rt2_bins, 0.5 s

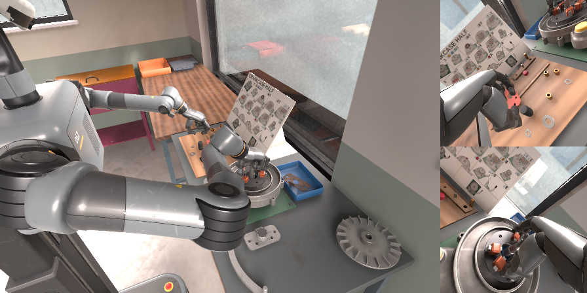R 584 23 110, 0 0 -100, 99 17 0, 82, tips 17 3 123, 29 102 124, 6 101 125, -14 43 57. L 485 379 102, -1 0 -100, -97 25 1, 12, tips 17 -26 108, 26 -66 109, 6 -44 75, -13 -40 67. Base. Camera 286 -575 702, 24 78 -58, 93 -35 -8

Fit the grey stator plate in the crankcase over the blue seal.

0 128 128 120 128 128 128 78 128 131 127 128 127 128 128 127 128 128 128 128 128 128 128 128 128 128 223 128 128 128 128 128 128 128 128 128 128 128 128 128 128 128
